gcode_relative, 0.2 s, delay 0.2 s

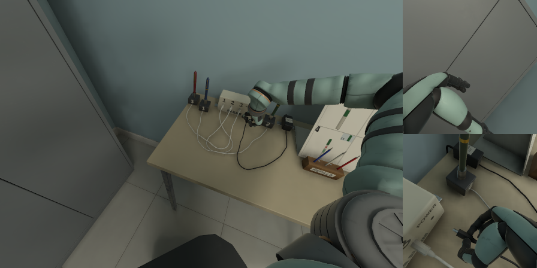R 511 -443 858, 61 13 -78, -60 -57 -56, 2, tips 15 28 90, 15 47 92, 6 37 53. L 435 257 1338, 86 -50 -7, -51 -86 -4, 81, tips 13 10 103, 18 -89 104, 3 -89 105. Base. Head -24 39. Camera 169 -35 1307, 57 -31 -76, -40 -91 8

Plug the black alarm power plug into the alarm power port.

T1 G91 G1 X0.0 Y0.0 Z0.0 A0.0 B0.0 C0.0 S0.0
T1 M100 (middle) 0.0 -0.1 1.1
